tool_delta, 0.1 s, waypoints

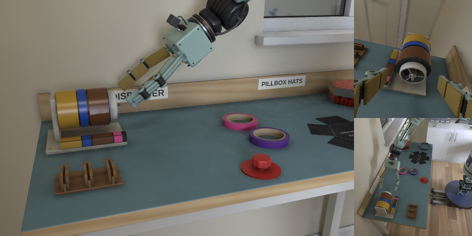R -127 231 863, -77 61 -20, -31 -9 95, 117. Camera 350, 0 34 94, 100 0 0

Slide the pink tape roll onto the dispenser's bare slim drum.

R471482428495461460501
